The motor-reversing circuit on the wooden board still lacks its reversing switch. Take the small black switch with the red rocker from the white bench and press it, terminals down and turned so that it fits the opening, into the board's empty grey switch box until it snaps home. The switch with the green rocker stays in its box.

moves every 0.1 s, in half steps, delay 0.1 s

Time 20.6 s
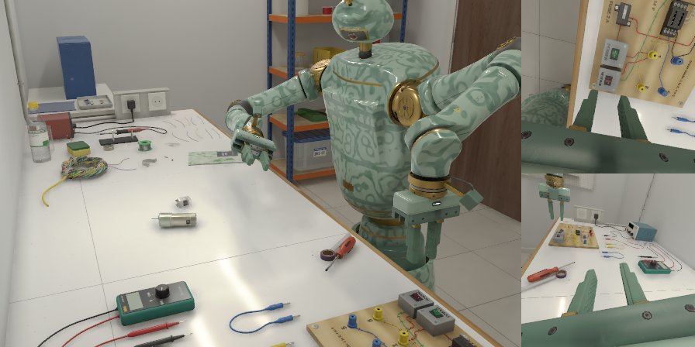C521 R501609544514515402410460481034e484607670 L575623453500600499408500462030e627540496

hold
hold
hold
hold
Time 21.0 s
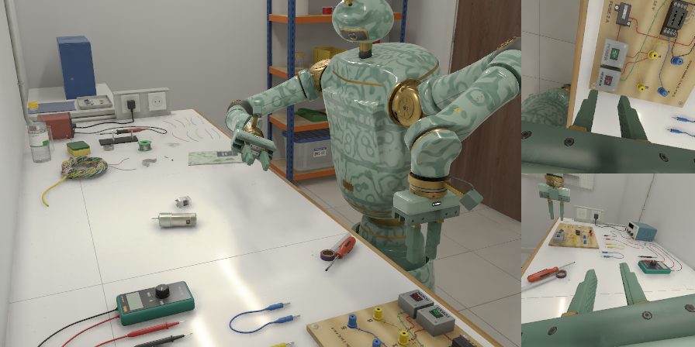C521 R501609544514515402410460481034e484607670 L574623453500600499408500462030e627540496

done
